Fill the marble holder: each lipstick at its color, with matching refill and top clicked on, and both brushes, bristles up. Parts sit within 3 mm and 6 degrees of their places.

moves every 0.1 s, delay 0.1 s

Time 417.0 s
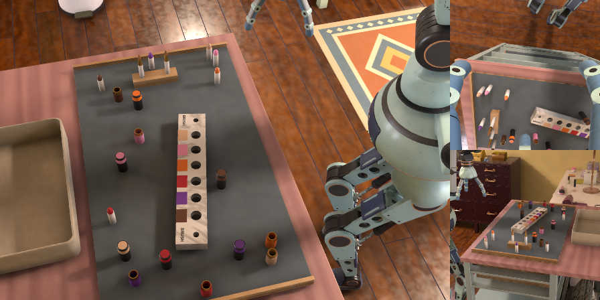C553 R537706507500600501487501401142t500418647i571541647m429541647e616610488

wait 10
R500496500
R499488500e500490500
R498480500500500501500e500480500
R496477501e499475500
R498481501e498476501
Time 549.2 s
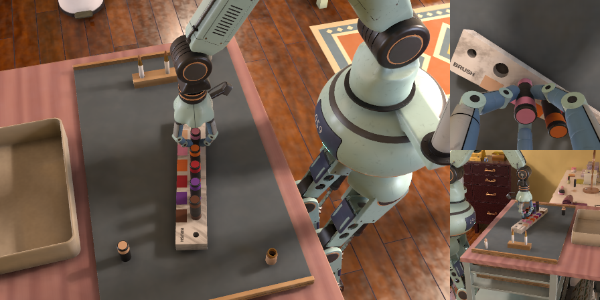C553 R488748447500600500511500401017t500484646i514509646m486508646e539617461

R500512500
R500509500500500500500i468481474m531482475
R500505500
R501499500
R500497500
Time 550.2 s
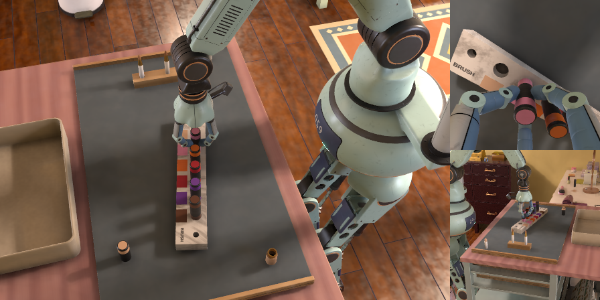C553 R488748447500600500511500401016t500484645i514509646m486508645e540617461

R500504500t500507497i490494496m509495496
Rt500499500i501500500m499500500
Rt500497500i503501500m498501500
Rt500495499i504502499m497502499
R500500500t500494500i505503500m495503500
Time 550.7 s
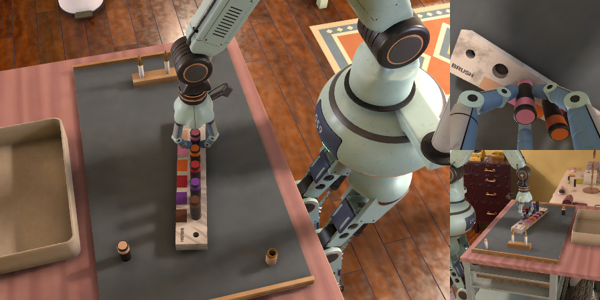C553 R488749447500600500510500401023t500480646i517510646m484509646e539617461

R500494500i505502500m494503500
R500486500500499500500t500497501i503501501m496502501
R500474500
R502465497
R511471482
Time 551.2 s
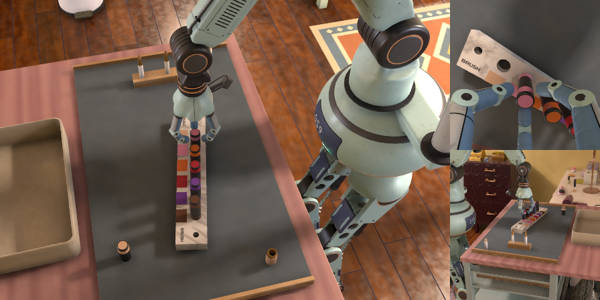C553 R488738447500600500511500401034t500475646i521512647m478512646e546612462

R521484466
R527495456
R529502453500501499500
R529506454
R528508454
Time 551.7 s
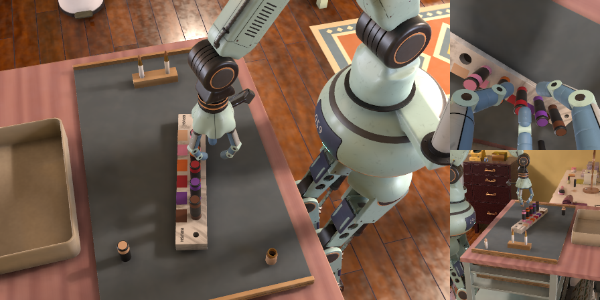C553 R502735424500600501510501401034t500475646i521512647m478512646e554610454

R529509454
R529510454
R528511455
R527511455
R527513455499501500500
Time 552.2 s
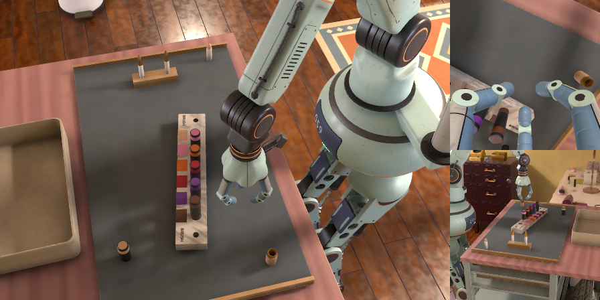C553 R517741399500600501510501401034t500475646i521512647m478512646e556613441

R527515455
R525515460
R521515466
R514514477
R507511488
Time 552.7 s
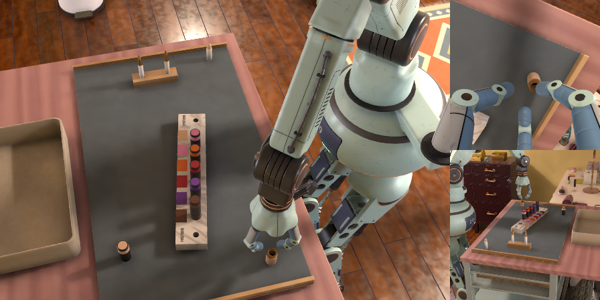C553 R529749379500600500509500400034t500475646i521512647m478512646e558620427

R503506496
R501502499500500500500
hold
hold
R500502500i499499500m501500500
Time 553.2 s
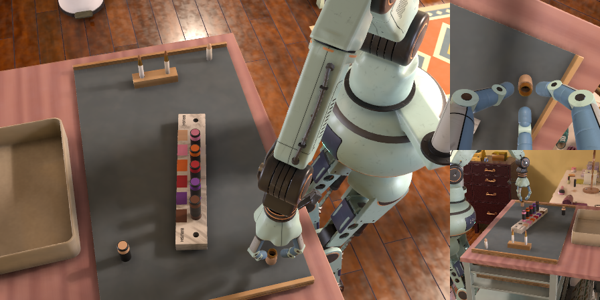C553 R530750378500600500509500400034t500475646i521512647m478512646e558621426

R500505500t500504499i494496498m506497498
R501505500t500501500i499499500m501500500
R500505500t500505498i493496497m507496497
R500507500t500499501i502502501m498501501
R500509500m498501501
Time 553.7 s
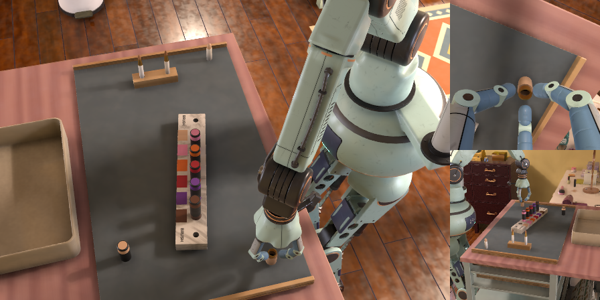C553 R530753378500600500509500400024t500479645i517509645m483510645e557622425

R500507500t500498501
hold
Ri501500500
hold
Rt500505500i495497500m504498500
R500500500500499500500
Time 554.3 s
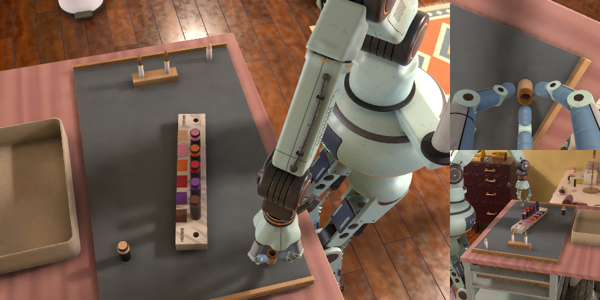C553 R530755378500600500509500400030t500477646i520511647m480512646e557623424

Rt500505500m504497500
Rt500505500i495497500m504497500
Rt500505500i495497500m504497500
Rt500505500i495497500m504498500
R500499500t500501499i497498498m503499499
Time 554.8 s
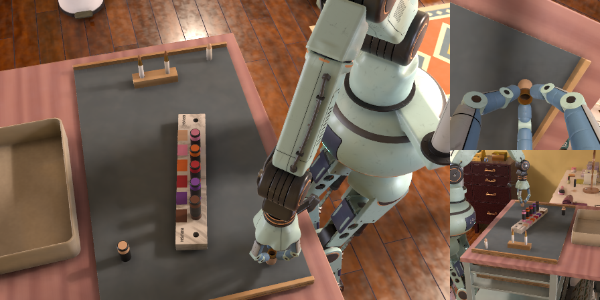C553 R530755378500600500510500401016t500485647i514508648m485508647e557623424

R500494500t500505497i492495495m508496496
R499488503t500509495i487493492m513493493
R494480512t500511495i486492492m514492492
R488474522i486493492
R483473532
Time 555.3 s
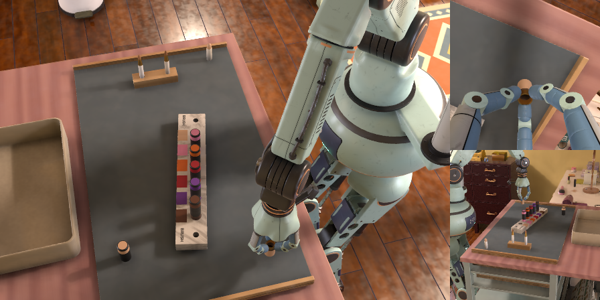C553 R527747383500600500510500401014t500486646i513507647m486508646e558618430

R479475539
R477478543
R477480544
R477481544
R476482543
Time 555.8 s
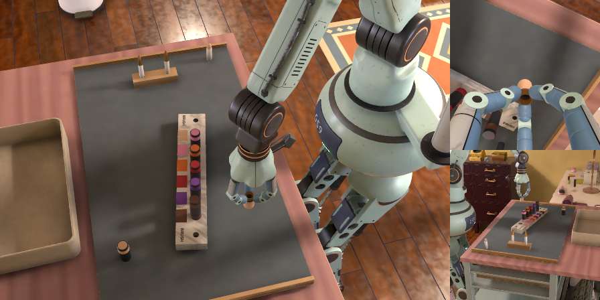C553 R515735406500600499510500401014t500486646i513507646m486507646e559609448

R476482544
R476483543
R476482544500499500500
R476482544
R475484545
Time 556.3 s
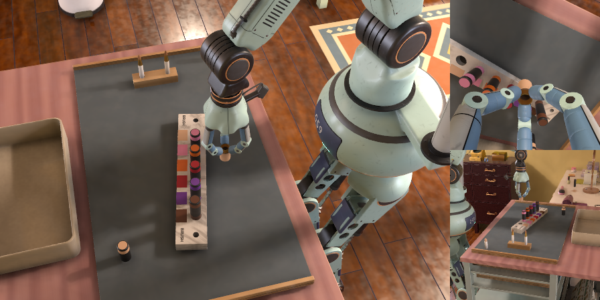C553 R502725430500600499511499401014t500486646i513507646m486507646e561605461

R475488545
R475498545
R476510543
R480526536
R485539526
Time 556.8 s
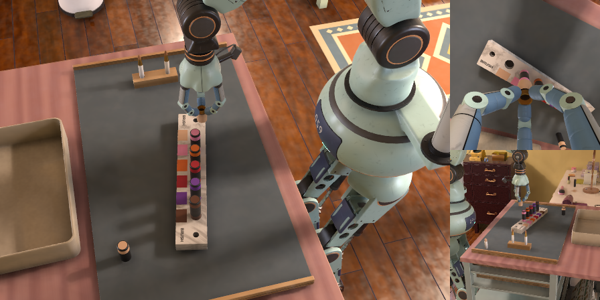C553 R491725452500600499511499401014t500486646i513507646m486507646e557606467

R491543515
R496541508
R499530503
R500518501
R500508500
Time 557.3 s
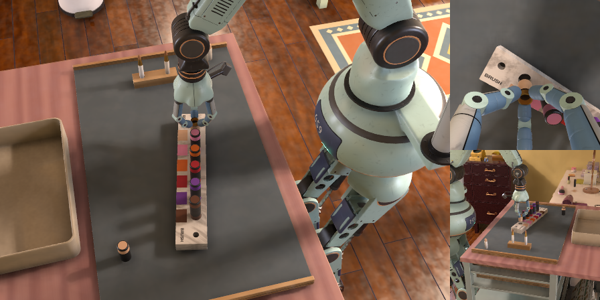C553 R487745458500600500511500401014t500486646i513507646m486507646e541615467

R500502500
hold
R500500500
R500501500
R500503500
R501505500
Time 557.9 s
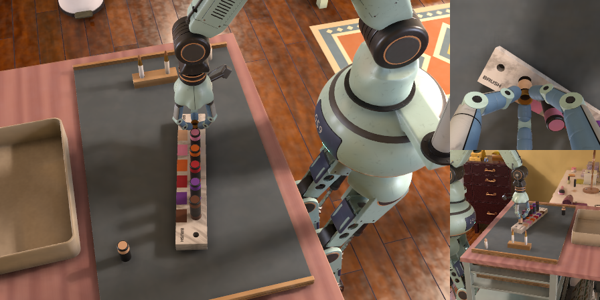C553 R487746458500600500511500401014t500486646i513507646m486507646e541615466

R501505500t500509496m514493492
R500505500
R500506500
R500507500
R500508500
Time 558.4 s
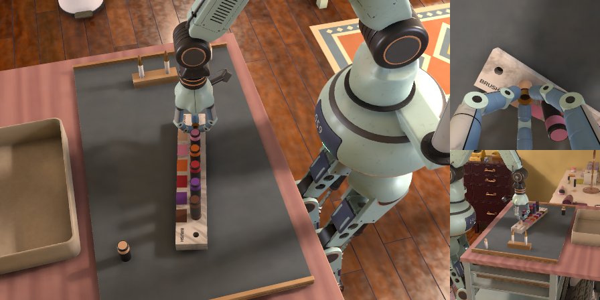C553 R487750458500600500511500401014t500486646i513507646m486507646e539617466

R500508500
R500506500
R500503500
hold
R500500500
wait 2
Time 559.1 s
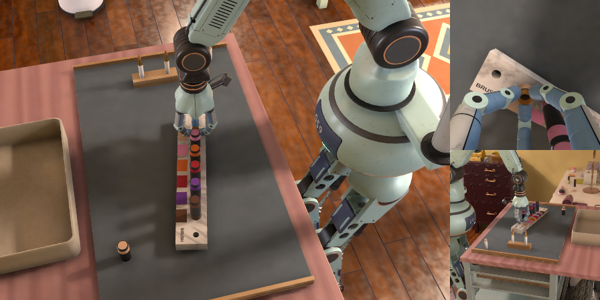C553 R487752458500600500511500401014t500486646i513507646m486507646e537618466

Rt500505498i493497497m507497497
R500500500500501500500t500499500i499500500m501500500
Rt500498500i502501500m498501500
Rt500496500i503502500m497502500
R500495500t500494500i506504500m494503500
R500489503500499500500t500494500i506504500m495503500
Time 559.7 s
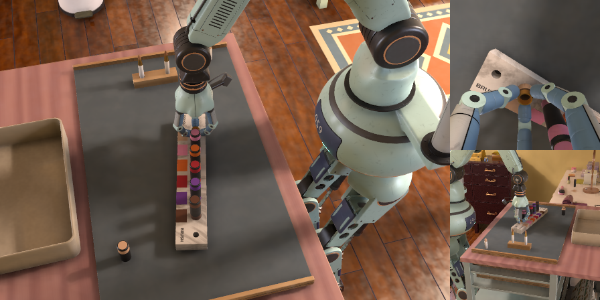C553 R487751458500600500510500401022t500481646i516509647m483509647e537617466

R501483515i504503500m497502500
R503481528
R504483540
R504487548
R504491551
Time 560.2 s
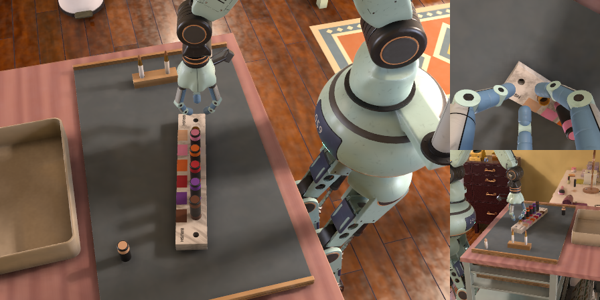C553 R489743475500600499511500401030t500477646i520512647m480511647e544612474

R505493552
R505496553
R505497552
R504499552
R504500553
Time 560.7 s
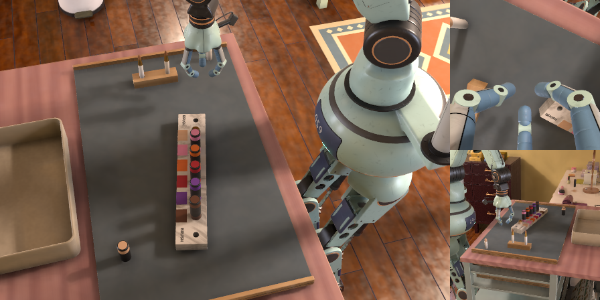C553 R492740504500600499511499401030t500477646i520512647m480511647e546611486

R504502553
R505504551
R504507546
R503508540
R502509526
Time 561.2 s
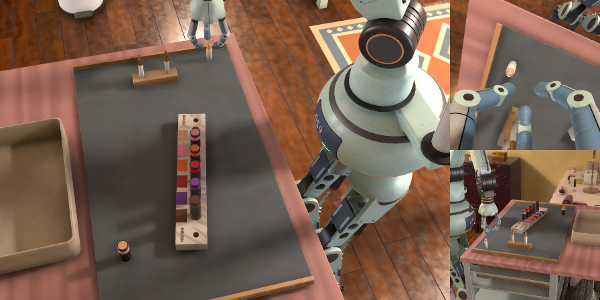C553 R494743530500600499511499401030t500477646i520512647m480511647e544616499

R501508514
R500505505
hold
hold
R500503500i499499500m501500500
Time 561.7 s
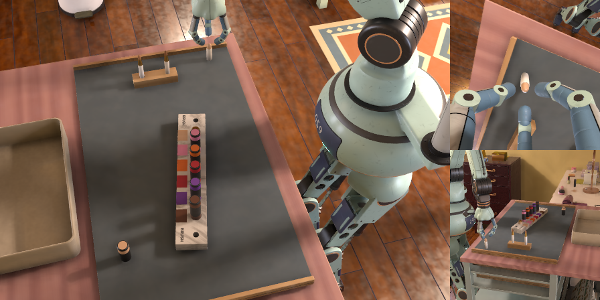C553 R495745534500600500511500401030t500477646i520512647m480511647e543617502

R500506500t500504499i494497498m505497498
R500509500t500500501i499499500m501500500
R500513500t500504499i495497498m505497498
R500518500t500499501i501500501m499501501
R500519500t500501500
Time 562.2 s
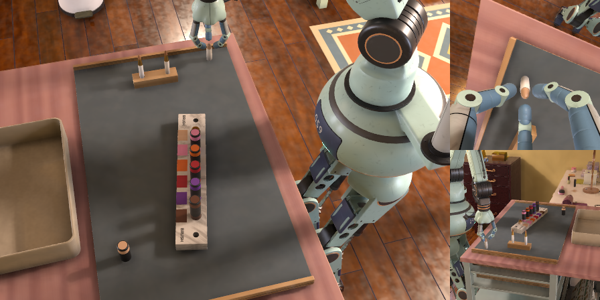C553 R495751534500600500511500401022t500480646i516509646m484509645e540620503

R500512500i502501501m498501501
R500504500
hold
hold
Rt500505500i495497500m504498500
R500500500500499501500
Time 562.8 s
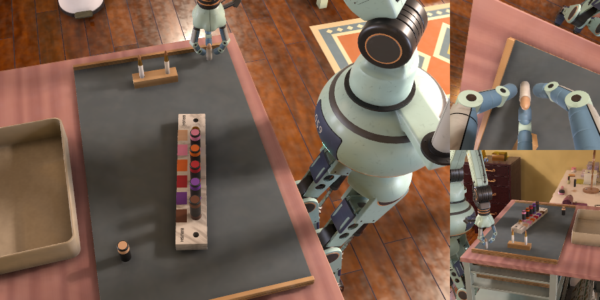C553 R495754534500600500511500401024t500481647i517510647m482510646e538622504

Rt500505500m504498500
Rt500505500i495497500m504498500
Rt500505500i495497500m504498500
R500499500t500505500i495497500m504497500
R500494499t500505498i493496496m507496497
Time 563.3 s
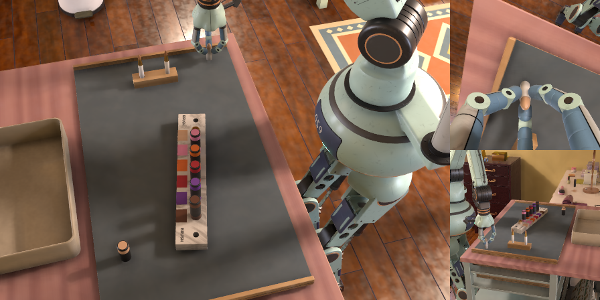C553 R495754534499600500512500401012t500487647i512507648m487508647e538622504

R500488497500501499500t500515491i480488486m520488487
R499480487t500524483i469482473m530482474
R497474476t500526481i468481470m533481471
R497475463t500525483i468482472
R496480454m532482473
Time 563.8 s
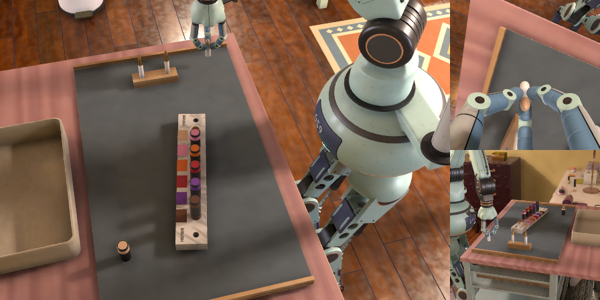C553 R494745526500600501511501401008t500489645i510505646m488507646e542617499

R496484449
R495488448
R495491448
R496493448
R496495448
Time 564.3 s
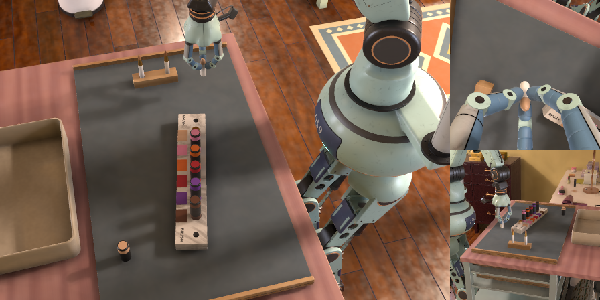C553 R491737498500600501511501401008t500489645i510505646m488507646e548610484

R495497447
R495499447
R495501448
R495504452
R496507459
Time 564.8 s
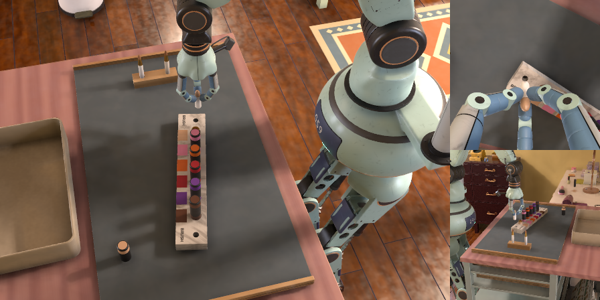C553 R488737467500600501511501401008t500489645i510505646m488507646e547610471

R497509473
R498508485
R499505494
hold
hold
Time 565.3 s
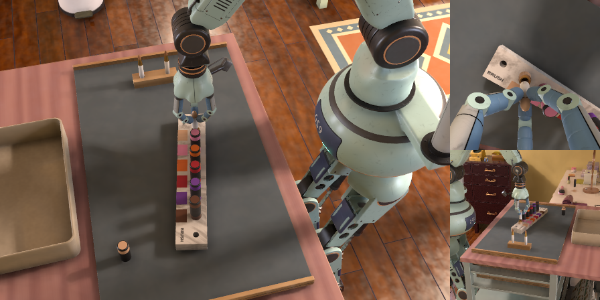C553 R487740458500600500511500401008t500489645i510505646m488507646e545612467

hold
R501502500
R501505500
R500506500
R499505500
R500506500
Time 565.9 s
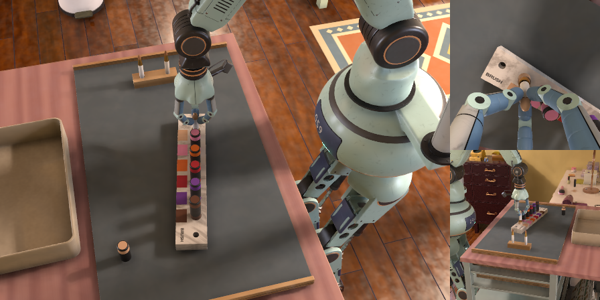C553 R488742458500600500511500401008t500489645i510505646m488507646e543613467

R500508500
R500510500
R500512500
R500517500
R500521500
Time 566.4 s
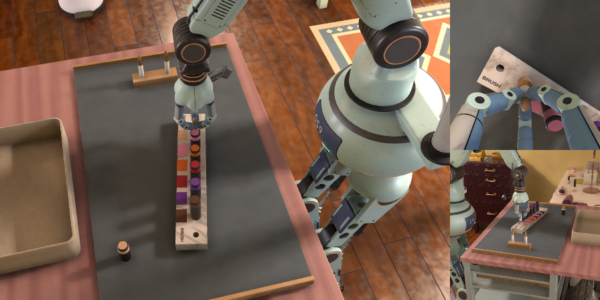C553 R488748458500600500511500401008t500489645i510505646m488507646e539616466

R500517500
R501514500
R500507500
R500500500
R500497499
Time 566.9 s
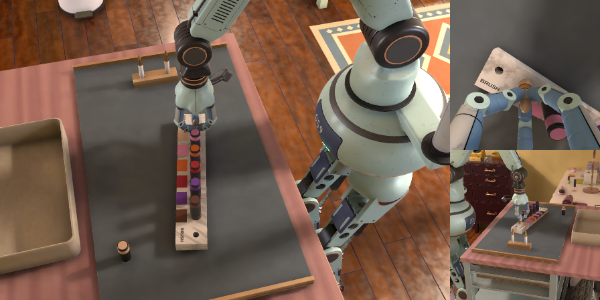C553 R488748458500600500511500401008t500489645i510505645m488507645e540616466

R500496499
R500496500
hold
hold
hold
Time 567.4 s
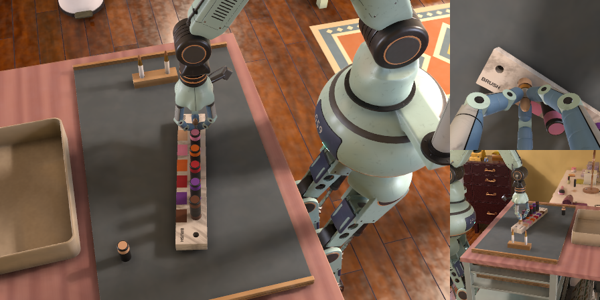C553 R488747458500600500511500401008t500489645i510505645m488507645e540615466

R500502500500499500500t500513493i482490489m517490489
R500504500t500501500i499500500m501500500
Rt500498500i502501500m498501500
R500501500t500496500i503502500m497502500
Rt500489500i510506500m492505500
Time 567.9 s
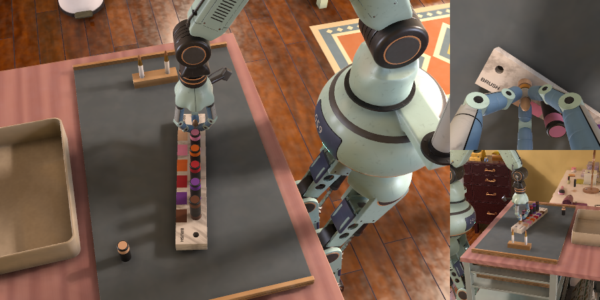C553 R488748458500600500512500401014t500486646i512507646m486508646e540616466

R500500500t500487500i511507500m490506500
R500495500t500491500i508505500m493504500
R500488500500501500500t500497501m497501501
R500477500t500500501
R499469496
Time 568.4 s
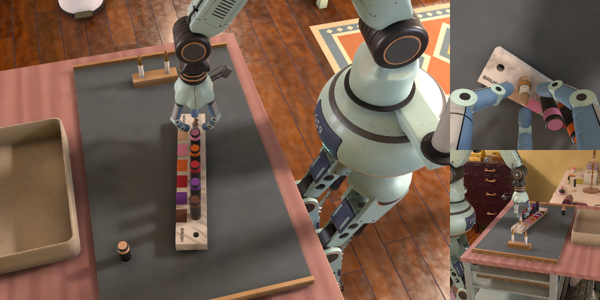C553 R487743458500600500511500401035t500475646i522513646m478513647e543613467

R492471482
R485480466
R480489456
R479497453500499500500
R479501453
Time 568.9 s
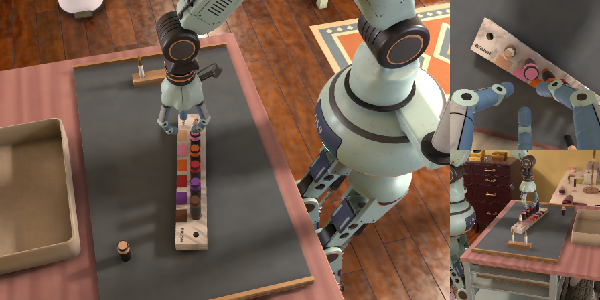C553 R480733441500600501511501401035t500475647i522513646m478513647e544614460

R480503453
R480505453
R480506454
R479507453
R480508454
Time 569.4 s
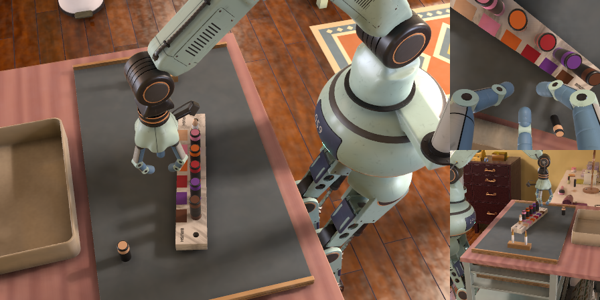C553 R468735415500600501512501401035t500475647i522513646m478513647e534626447

R480509454
R480509454
R480511455
R480513456499499500500
R482514461
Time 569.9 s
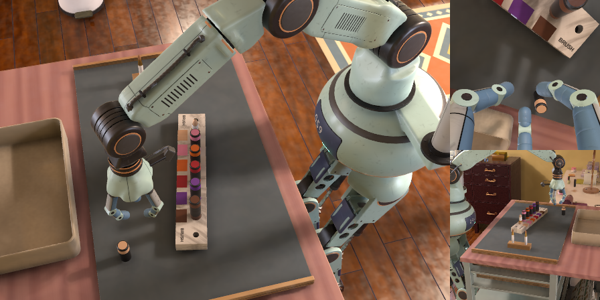C553 R457741390501600501512500401035t500475647i522513646m478513647e525646433

R486514468
R491511479
R495509488
R497505496
R499502499
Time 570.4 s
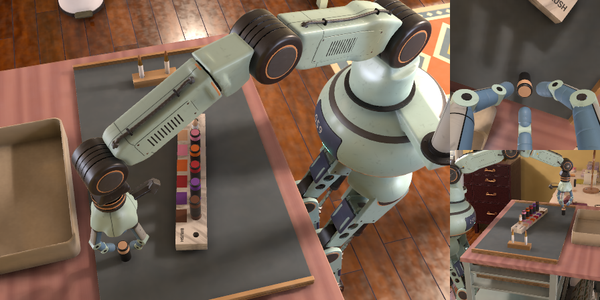C553 R453747380500600500512500401035t500475647i522513646m478513647e522660427

hold
hold
R499502500
R499506500
R499513500
R500519500
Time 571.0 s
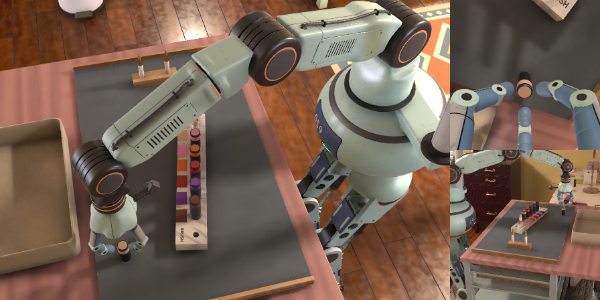C553 R452749380500600500512500401035t500475647i522513646m478513647e521661427

R500524500
R500525501
R500515500
R500505500
hold
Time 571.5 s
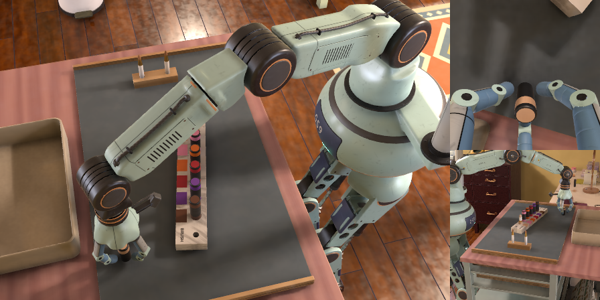C553 R452759380500600500512500401035t500475647i522513646m478513647e520666426

hold
R500500500500501500500t500505500i497498501m505497500
hold
Rt500505500i496498500m505497500
Rt500505500i495497500m505497500
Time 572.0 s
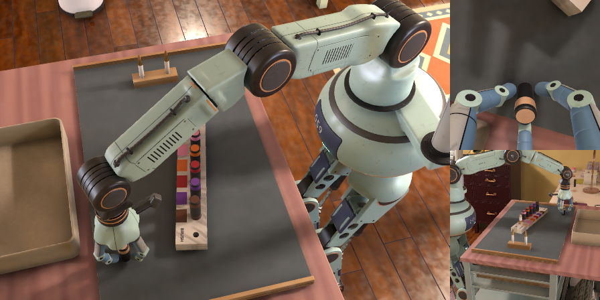C553 R452759380500600500512500401027t500479647i520511647m482510647e520666426

Rt500505500i495497500m505497500
R500499501t500505500i495497500m505497500
R501494501t500502499i498499499m503499499
R502488503500499500500t500512494i485491491m515491491
R506481513t500521488i473484481m527484480
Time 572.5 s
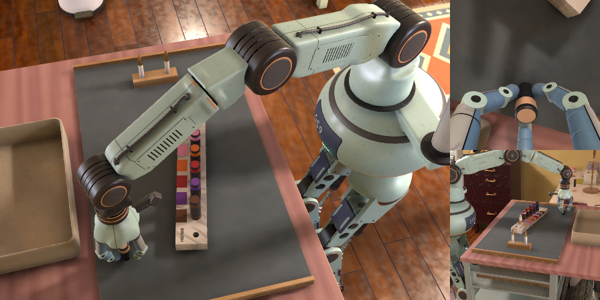C553 R453756380500600500512500401019t500483647i516509647m485509647e520663426

R511476525t500528482i466480472m534480471
R516475536i467481474m533481473
R519477543
R520478546501501500500
R520481546t500526484i468480474
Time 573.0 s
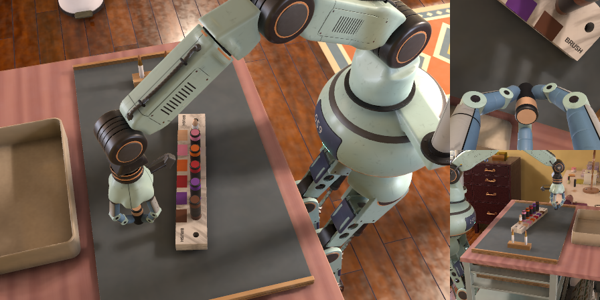C553 R460745397499600499512499401017t500485646i515510646m487508646e525643435

R520483547
R521485547
R521486548
R521488547
R521489548
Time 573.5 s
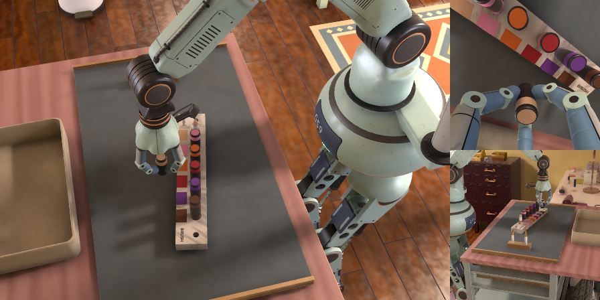C553 R473736426499600500512500401017t500485646i515510646m487508646e538620453

R521490548
R521493549
R521495548500501499500
R519500543
R515505537
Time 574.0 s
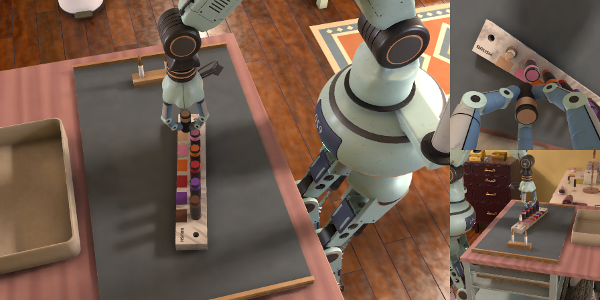C553 R484732451500600499511499401017t500485646i515510646m487508646e547611465

R510508525
R505509512501500500500i468479474
R502506503
hold
hold
